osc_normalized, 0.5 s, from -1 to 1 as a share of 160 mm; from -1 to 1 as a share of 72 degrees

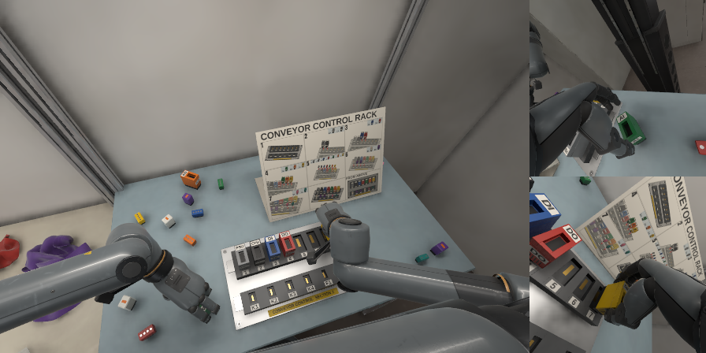R 389 -264 962, 2 -35 -94, 100 7 0, 49, tips 17 15 124, 27 81 125, 6 81 125, -14 43 56. L 270 127 972, -1 0 -100, 62 79 0, 76, tips 17 -1 123, 28 -93 125, 6 -93 124, -13 -40 66. Base. Camera 124 -15 1598, 60 -12 -79, -20 -98 0

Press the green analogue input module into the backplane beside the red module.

[0.013, 0.015, -0.031, 0.000, 0.000, 0.007, 0.28, 0.000, 0.000, 0.000, 0.000, 0.000, 0.000, 0.000, 0.000, 0.000, 0.000, 0.000, 0.000, 0.002, -0.006, -0.215, 0.000, 0.000, 0.012, -0.14, 0.001, -0.061, 0.000, -0.010, 0.060, 0.000, 0.000, 0.053, 0.000, 0.000, 0.000, 0.000, 0.000, 0.000, 0.000]
